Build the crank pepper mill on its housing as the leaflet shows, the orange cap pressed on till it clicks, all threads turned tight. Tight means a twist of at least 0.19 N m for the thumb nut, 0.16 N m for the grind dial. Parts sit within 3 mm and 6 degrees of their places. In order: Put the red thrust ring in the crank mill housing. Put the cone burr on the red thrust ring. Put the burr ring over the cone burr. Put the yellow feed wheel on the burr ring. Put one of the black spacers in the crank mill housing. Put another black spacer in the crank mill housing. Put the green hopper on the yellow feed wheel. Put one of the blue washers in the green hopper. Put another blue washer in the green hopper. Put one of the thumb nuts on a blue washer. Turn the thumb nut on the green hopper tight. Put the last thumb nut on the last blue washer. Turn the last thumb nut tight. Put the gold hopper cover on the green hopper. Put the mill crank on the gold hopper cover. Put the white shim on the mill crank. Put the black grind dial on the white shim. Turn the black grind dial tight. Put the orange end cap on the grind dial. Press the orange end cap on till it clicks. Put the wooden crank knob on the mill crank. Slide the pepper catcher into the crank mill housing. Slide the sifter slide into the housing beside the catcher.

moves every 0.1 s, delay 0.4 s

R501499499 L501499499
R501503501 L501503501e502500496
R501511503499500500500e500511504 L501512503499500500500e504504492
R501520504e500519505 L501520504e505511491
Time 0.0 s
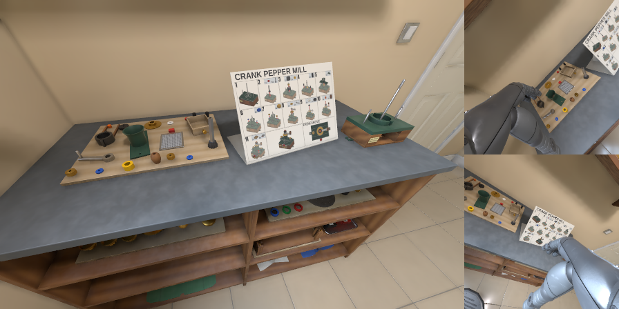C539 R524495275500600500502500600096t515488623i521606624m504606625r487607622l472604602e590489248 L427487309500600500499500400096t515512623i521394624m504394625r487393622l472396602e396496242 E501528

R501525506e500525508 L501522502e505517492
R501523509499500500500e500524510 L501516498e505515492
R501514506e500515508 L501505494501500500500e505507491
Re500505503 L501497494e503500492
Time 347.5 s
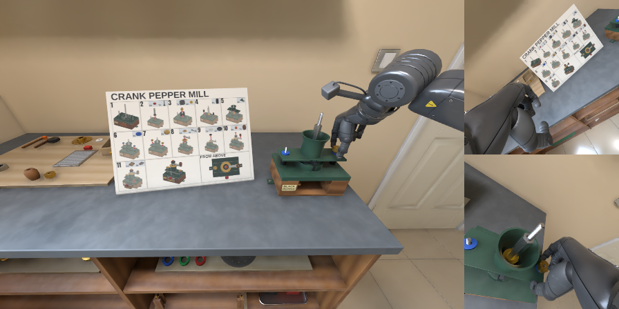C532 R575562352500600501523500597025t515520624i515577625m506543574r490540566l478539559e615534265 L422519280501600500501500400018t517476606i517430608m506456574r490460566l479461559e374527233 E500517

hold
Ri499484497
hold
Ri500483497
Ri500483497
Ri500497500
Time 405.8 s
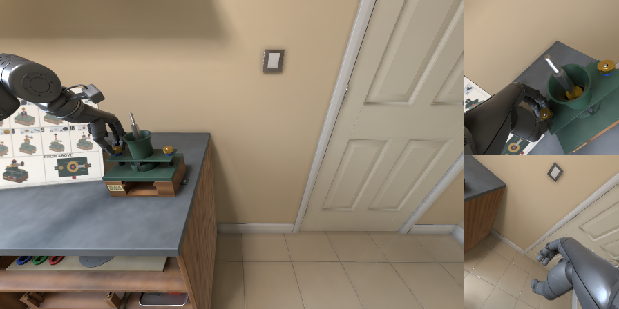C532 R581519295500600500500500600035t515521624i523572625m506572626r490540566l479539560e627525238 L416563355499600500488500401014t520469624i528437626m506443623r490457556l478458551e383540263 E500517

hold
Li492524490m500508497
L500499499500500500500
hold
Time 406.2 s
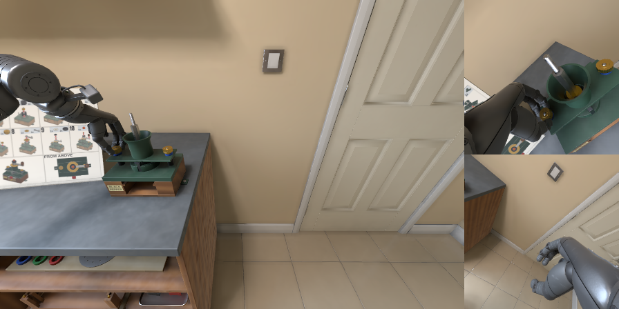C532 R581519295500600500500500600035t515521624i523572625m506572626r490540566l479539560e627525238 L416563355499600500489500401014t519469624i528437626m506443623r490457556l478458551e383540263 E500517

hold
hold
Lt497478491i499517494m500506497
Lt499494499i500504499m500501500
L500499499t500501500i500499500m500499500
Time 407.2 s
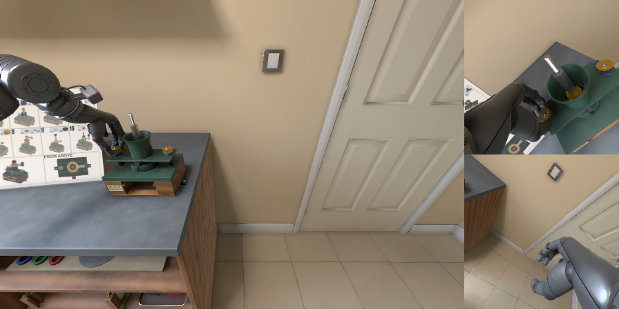C532 R581519295500600500500500600035t515521624i523572625m506572626r490540566l479539560e627525238 L415563355499600500489500401019t519471624i523433626m505442624r490457556l478458551e383540263 E500517

Lt497504501i501498500m501492501r500502506l500501504
Lt498501500i501502500m501497500r500501504l501502506
L500499499500498500500t499499500r500500503
L502498499500492500500m500501500r500500502l500501502
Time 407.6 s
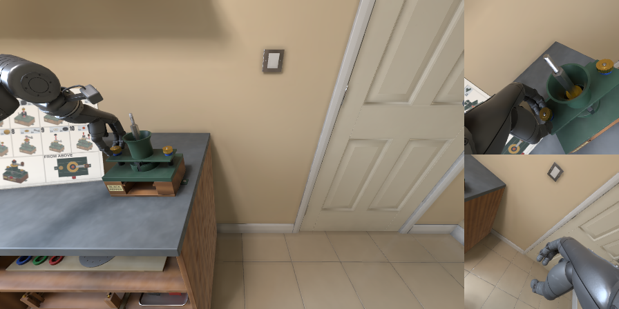C532 R581519295500600500500500600035t515521624i523572625m506572626r490540566l479539560e627525238 L416563355499600500489499401028t518474624i523429625m505435625r490458557l478459551e383540263 E500517

L503498498501486500500r500500502l500500502
L503498498501481500500r500500502
L501499499500480500500r500500502
L501499499500480500500r500500502
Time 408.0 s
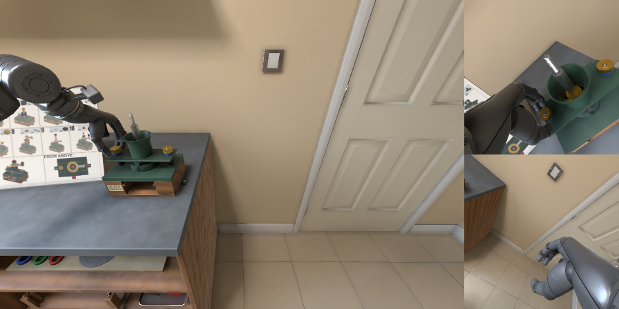C532 R581519295500600500500500600035t515521624i523572625m506572626r490540566l479539560e627525238 L416563355499600499491499400032t515476624i524430625m506430625r490460562l478461557e383540263 E500517

L500499499500480500500r500500502
L500499499500480500500
L500498499500479500500e511490508
L500499499500479500500
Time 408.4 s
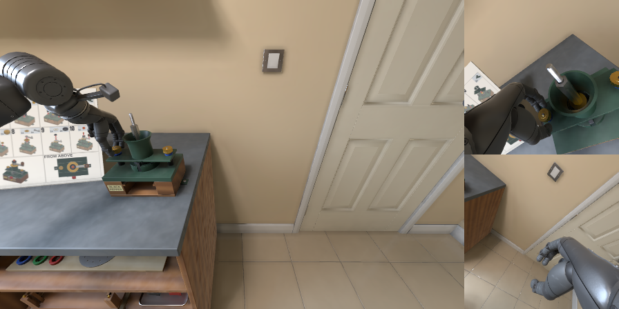C532 R581519295500600500500500600035t515521624i523572625m506572626r490540566l479539560e627525238 L417563355500600500516500401031t515476624i524430625m506430625r490460564l478461559e384538264 E500517

L500498499500480500500
L500499499500480500500
L500499499500482500500
L500499499500489500500
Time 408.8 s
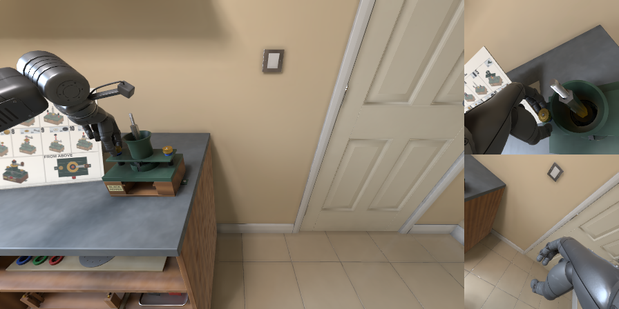C532 R581519295500600500500500600035t515521624i523572625m506572626r490540566l479539560e627525238 L417563355500600500546500411031t515476624i524430625m506430625r490460566l478460559e388535267 E500517

hold
hold
hold
L499499499t500497500i500504500m500503500
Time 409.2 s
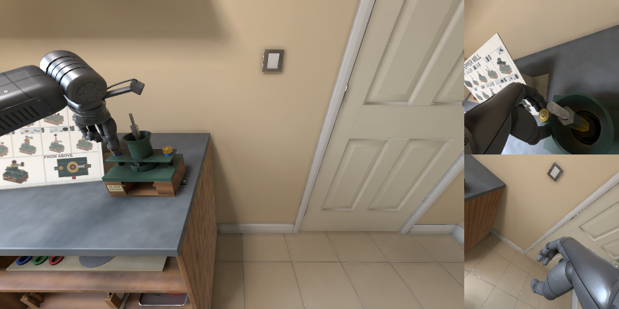C532 R581519295500600500500500600035t515521624i523572625m506572626r490540566l479539560e627525238 L417563355500600500565500424031t515476624i524430625m506430625r490460566l478460559e392533270 E500517

Lt500496500i500505500m500504500
Li500505500m500505500
L499499499t500497500i500505500m500505500
Lt500497500i500505500m500505500
Lt500501500i500501500m500505500
Lm500505500
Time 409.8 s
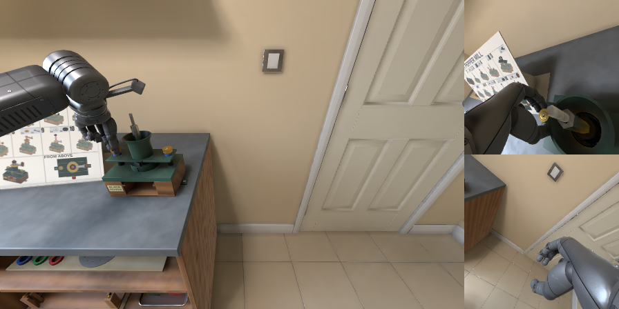C532 R581519295500600500500500600035t515521624i523572625m506572626r490540566l479539560e627525238 L416563355500600500565500424025t515473624i524434625m506433625r490460566l478460559e392533270 E500517

Lt500492498i499506498m500503498
Lt502478493i498512496m500508495r500500497l501500498
Lt502472491i498515495m499511494
Lt503474491r500500497l501499497
L500498499500501500500r500500497
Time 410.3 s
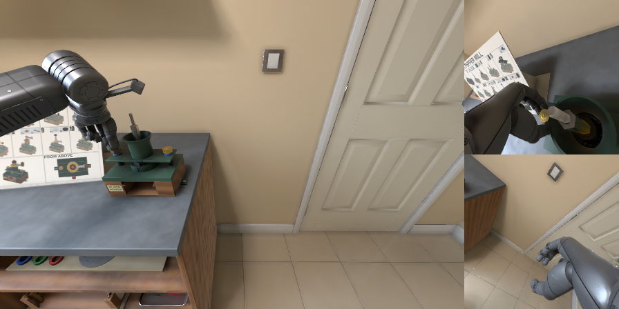C532 R581519295500600500500500600035t515521624i523572625m506572626r490540566l479539560e627525238 L416563355500600500565500424019t515472624i524437625m506439625r490460566l478460559e392533270 E500517

L500499499500505500500i497515495l501500498
L500499499500510500500t503475491i497516495r500500497l500500498
L500499499500513500500t503473489i497517494m500510496l500500498
L500499500500514500500t503469487i497519493m500511495r500499497l500500498
L500499500500514500500t503466485i497521492m500512494r500499497l500499498e493502493
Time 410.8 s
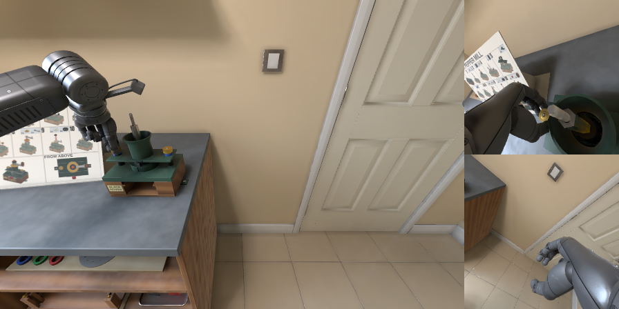C532 R581519295500600500500500600035t515521624i523572625m506572626r490540566l479539560e627525238 L416563355500600499563499423016t515470624i524437625m505441624r490460562l479460556e391533270 E500517

L500499499501514499500t502466484i497522491l500499498
L500499499501514500500t501466484r500499498l500499498
L500499500500514500500
L501498500500514500500
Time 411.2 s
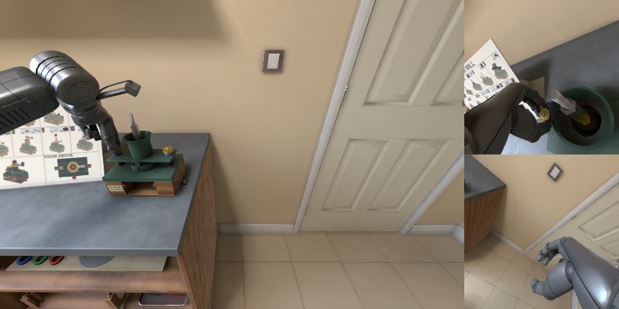C531 R581519295500600500500500600035t515521624i523572625m506572626r490540566l479539560e627525238 L416563355500600499551499414016t517470624i523436626m505442624r490460559l479460553e389535268 E500517

L501498500500514500500t497467485m501509495r499498499
L501499500500514500500
L501499500500514500500
L502498499500514499500t493467485m501507497
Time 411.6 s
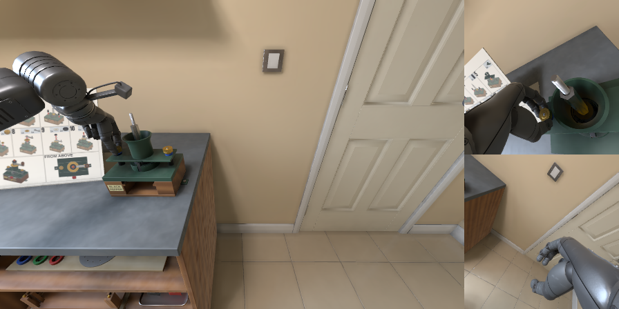C532 R581519295500600500500500600035t515521624i523572625m506572626r490540566l479539560e627525238 L416563355500600500532500405014t520469624i524436626m504444623r490459556l478459551e386536266 E500517

L502498499500514500500
L502499499500515500500
L502499499500515500500t490466484
L502499499500515500500e499502498
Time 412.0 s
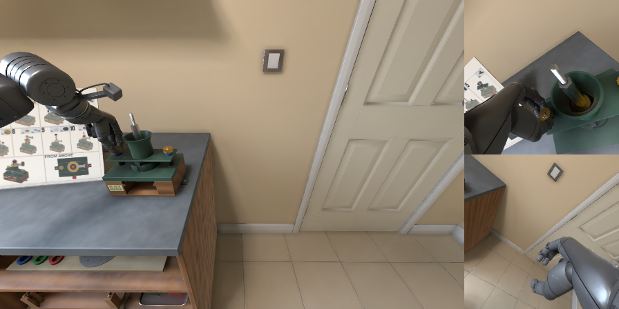C532 R581519295500600500500500600035t515521624i523572625m506572626r490540566l479539560e627525238 L416563355500600500514500401014t523469624i524436626m505444623r490457556l478458551e384538264 E500517

L503499499500514500500
L504498499t498469486i496524491m500506497
L506498497499505499500t513477490i496524492m499512494
L505498494499502500500t513485494
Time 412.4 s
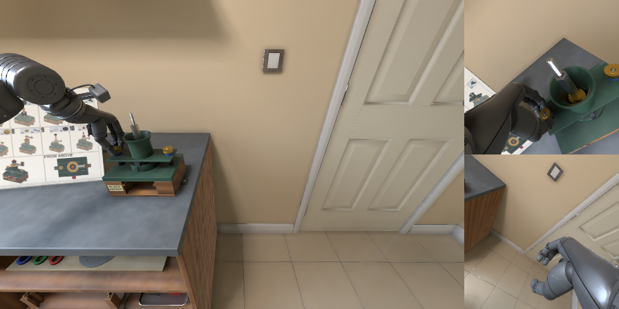C532 R581519295500600500500500600035t515521624i523572625m506572626r490540566l479539560e627525238 L415563355500600500496500400013t515468623i524435626m506445623r490457556l478458551e383540263 E500517

Lm498516492
Lt512486493i498522491m498518491
L503496495
L502490496t512486493
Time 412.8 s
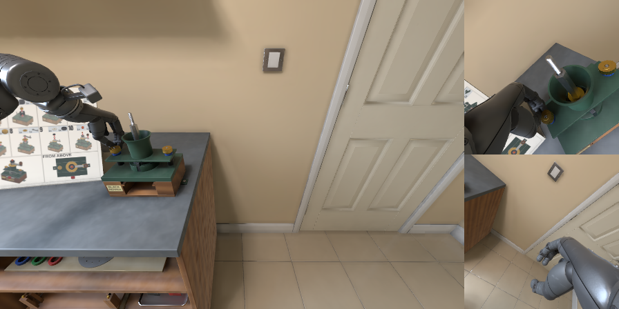C532 R581519294500600499500501600035t515521624i523572625m506572626r490540566l479539560e627525237 L415562355500600500488500401000t506447616i522441626m507443624r489457556l478458551e383540262 E500517

L502485497t512485492i495523490m503519490
L501481497t511484492
L500482497t511483492i494522491m502519490
Li497509496m499521489
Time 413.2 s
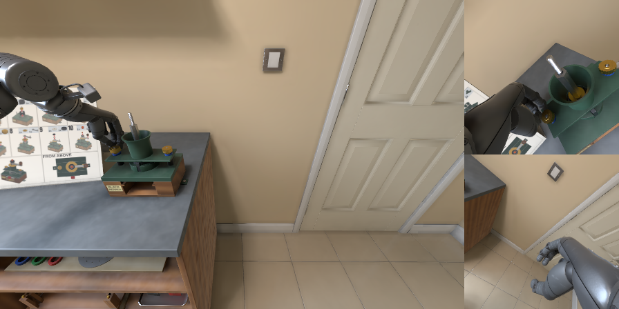C532 R581519294500600500500500600035t515521624i523572625m506572626r490540566l479539560e627525237 L415562356500600500488500401000t507448616i525441626m502443625r489457556l478458551e384539263 E500517

Lt505515507i503486507m500502499r500501502l500501502
L500501502500500500500t505510507i503489507m499507499r501503510l501503509
Ll501502508
Lt504498500i499501500m499509496r500501505l501501504
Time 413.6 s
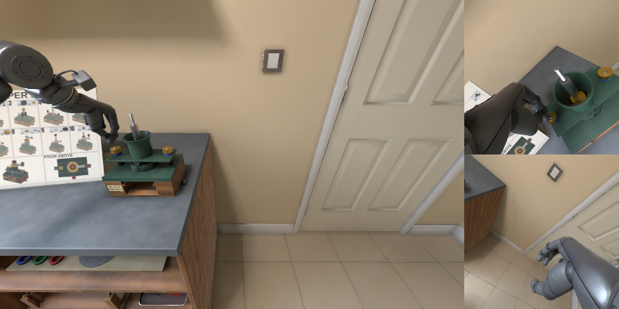C531 R581519294500600500500500600035t515521624i523572625m506572626r490540566l479539560e627525238 L415556356500600500487500401000t510447617i521461618m507443626r489457556l478458551e385538265 E500517

Lt502500500i499502499m499506497r500500497l501500497
R500499499 L500499499t502499500r500500497l501500497
Lt502499500
Lt502504501i500496501m500498499r500500501l500500501
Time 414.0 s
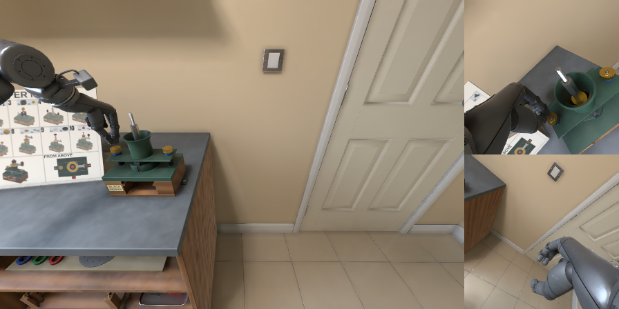C532 R581519295500600499500501600035t515521624i523572625m506572626r490540566l479539560e627525238 L415557356500600500487500401000t513456624i524450626m507446627r490460565l479461559e385538265 E500517

Lt502515501i501487501m500488499r500500502l500500502
Lt502522501i501479501m500482500r499499503l500500503
Li500484500m500484500r500499503l500500502
Lt500511500i499489499r500500502l500500502
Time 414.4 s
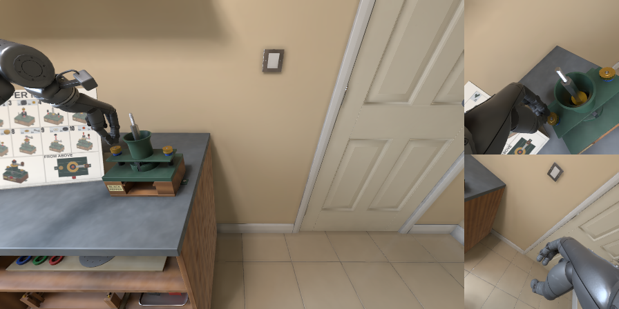C532 R581519295500600500500500600035t515521624i523572625m506572626r490540566l479539560e627525238 L415557357500600500487500401000t513456623i524450625m506447626r490460562l479461556e385538265 E500517

hold
hold
hold
hold
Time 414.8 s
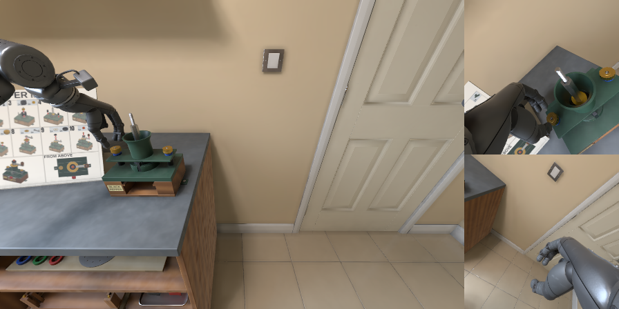C532 R581519295500600500500500600035t515521624i523572625m506572626r490540566l479539560e627525238 L415557357500600500487500401031t515476624i524431626m506430625r490459565l479461559e385538265 E500517

L500497499
L500488498
L500480498
L500483499
L500492499
hold
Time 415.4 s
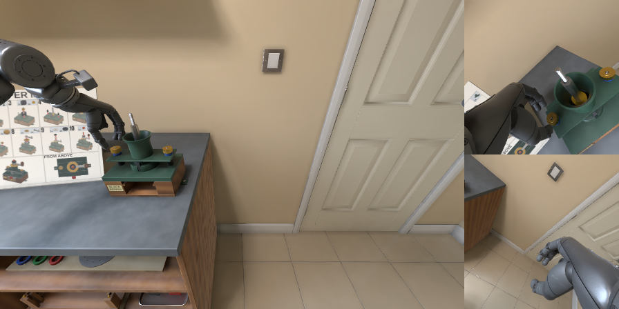C532 R581519295500600500500500600035t515521624i523572625m506572626r490540566l479539560e627525238 L415557357500600500487500401036t515479624i523428625m506428625r490460566l479461560e385538265 E500517

hold
Lt500501500i500498501
R500499498 Lt500508501i499490502m499508496
Lt500520501i496478501m499524477
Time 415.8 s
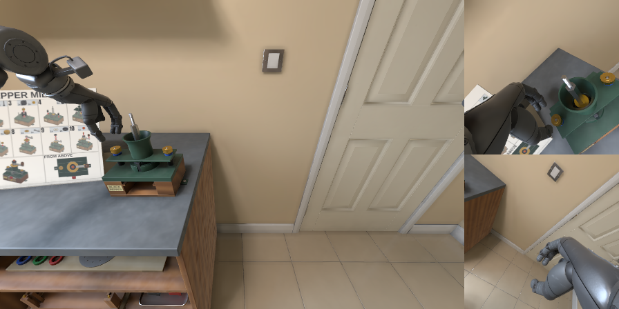C532 R581519295500600500500500600035t515521624i523572625m506572626r490540566l479539560e627525238 L415551356500600500487500401036t515479624i523428625m506428625r490460566l479461560e387535266 E500517

Lt500528499i494474499m500526462
Lt500526498i494477497m500517461
Li497487497m501505473
Li497494498m501502489
Lm500501494
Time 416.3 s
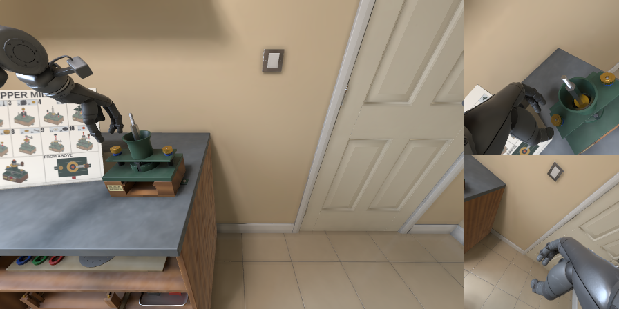C532 R581519295500600500500500600035t515521624i523572625m506572626r490540566l479539560e627525238 L415551356500600500487500401047t515491626i521413627m506446611r490460566l479461560e387535266 E500517

hold
L500497499t500493501i500503501m500500497
L499487499500497498500t500488501i500508502
L498475499500493496500t500485500i500511501
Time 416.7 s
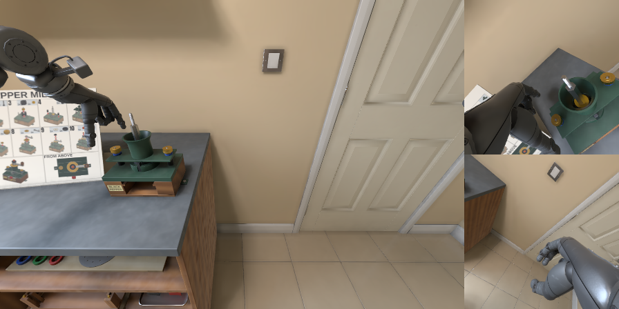C532 R581519295500600500500500600035t515521624i523572625m506572626r490540566l479539560e627525238 L415551356500600500487500401072t515512623i516394624m506456578r490460566l479461560e387535266 E500517

L497460499500489495500t500488496i500512501
L496451499500486494500t500488490i500512494
L496447498500485493500t501488484i500512488e523470505
L496449498501485493500t501491486i501512483
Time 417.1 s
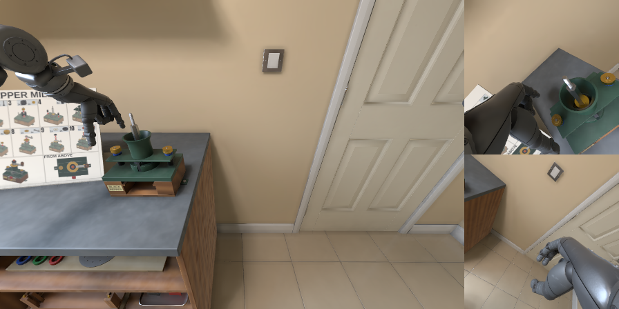C532 R581519295500600500500500600035t515521624i523572625m506572626r490540566l479539560e627525238 L415550356501600500488500401064t515506624i515397625m506457574r490460566l479461560e387535266 E500517

L496458498501488494500t500496492i501509488
L497468499501491496500t500496497i501503494
L498483499500495498500t499500500i499499500
L499493499t500494498i500504498m500500499r500500499l500500499
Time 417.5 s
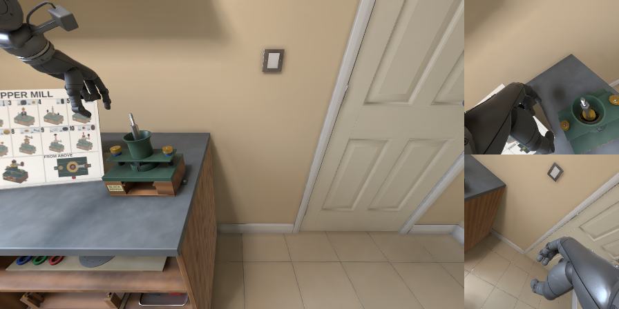C532 R581519295500600500500500600035t515521624i523572625m506572626r490540566l479539560e627525238 L414533356509600500506500400038t516489615i515415620m506457574r490460566l479461560e394526268 E500517

Lt500499499i500502499m500499500r499500500l500499500
Lt501496499i501503499m500500499l500500499
Lt500501500i500499500m500500501r500500501l500500501
B500501500
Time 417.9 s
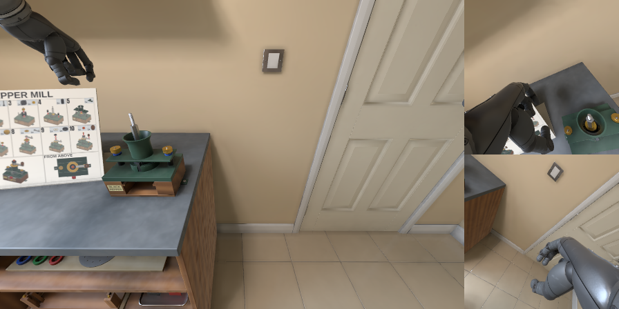C532 R581519295500600500500500600035t515521624i523572625m506572626r490540566l479539560e627525238 L413520356516599503519500402029t516483607i516422609m506457574r490460566l479461560e401519269 E500517

B501505500
B502512500
B503519500
B504524500
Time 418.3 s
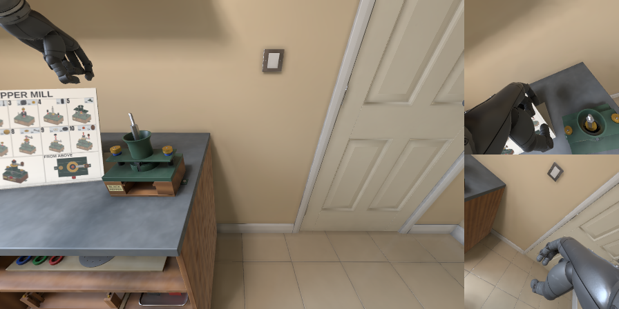C532 R581519295500600500500500600035t515521624i523572625m506572626r490540566l479539560e627525238 L413520356515599503519500402025t516480606i517425607m506456574r490460566l478461560e401519269 E500517

B505530500
B506536499
B507542499
B508547499
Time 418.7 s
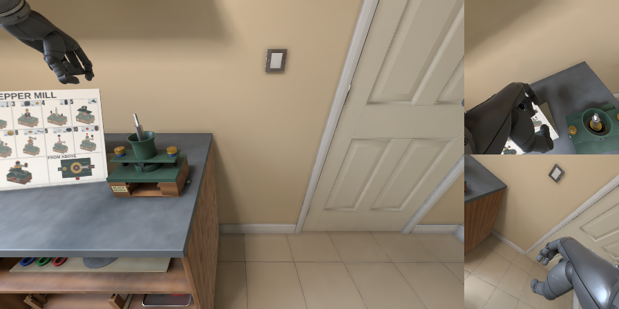C532 R581519295500600500500500600035t515521624i523572625m506572626r490540566l479539560e626525238 L413520356515599503519500402026t516481606i516424607m506456575r490460566l478461560e400519269 E500517

L498499499 B509552500
B510557500
B511561499
B511565499
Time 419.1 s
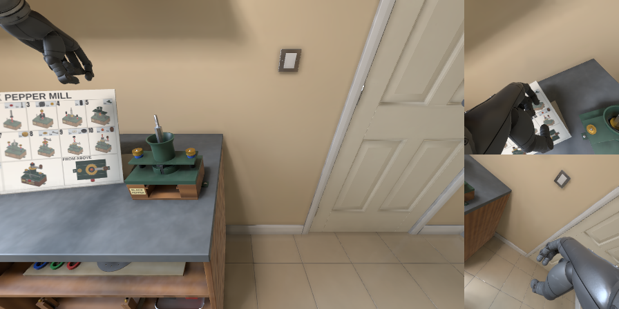C532 R581519295500600500500500600035t515521624i523572625m506572626r490540566l479539560e628525238 L413520356515599503519500402026t516481606i516424607m506456575r490460566l478461560e403519269 E500517

B512567499
B512571500
B513572499
B513574499
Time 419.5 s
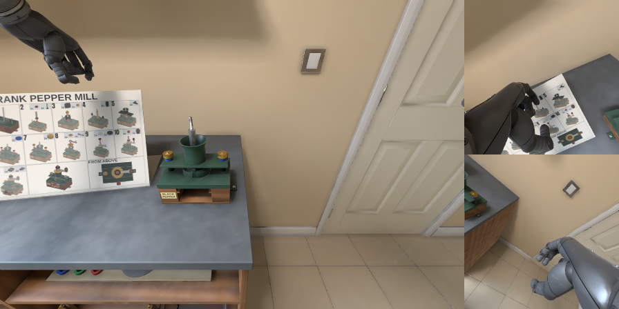C532 R581519295500600500500500600035t515521624i523572625m506572626r490540566l479539560e630525238 L413520357515599503519500402026t516481606i516424607m506456575r490460566l478461560e404519268 E500517

B513576499
B513577499
B513578499
B513578499
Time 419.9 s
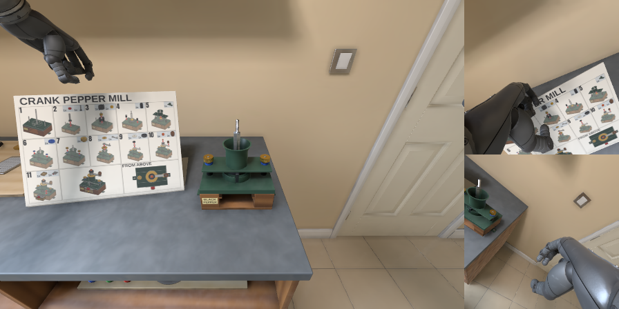C532 R581519295500600500500500600035t515521624i523572625m506572626r490540566l479539560e626525238 L413520356515599503519500402026t516481606i516424607m506456575r490460566l478461560e401519269 E500517

B513577499
B513575499
B513573499
B512571499
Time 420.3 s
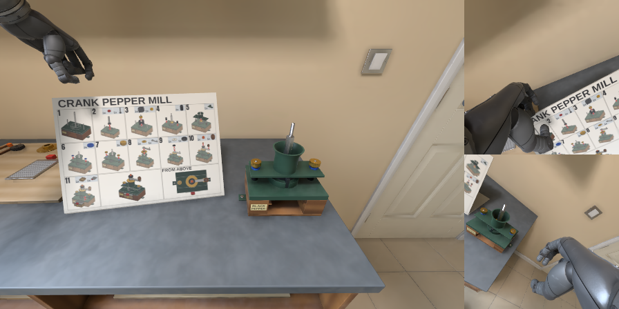C532 R581519295500600500500500600035t515521624i523572625m506572626r490540566l479539560e627525238 L413520356515599503519500402026t516481606i516424607m506456575r490460566l478461560e401519269 E500517

B512568499
B511564500
B511561500
B510557499
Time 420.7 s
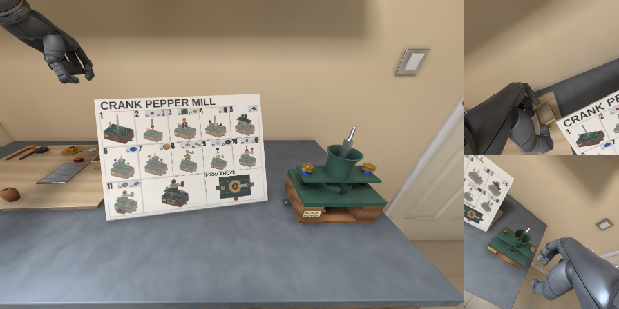C532 R581519295500600500500500600035t515521624i523572625m506572626r490540566l479539560e630525237 L413520356515599503519500402026t516481606i516424607m506456575r490460566l478461560e405519268 E500517

B509553499
B508548500
B507542500
B506537499
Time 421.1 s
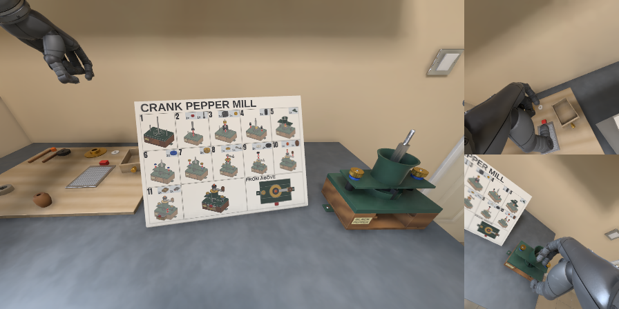C532 R581519295500600500500500600035t515521624i523572625m506572626r490540566l479539560e630525237 L413520356515599503519500402026t516481606i516424607m506456575r490460566l478461560e405519268 E500517

B505531499
B505525500
B504518500
B502512500
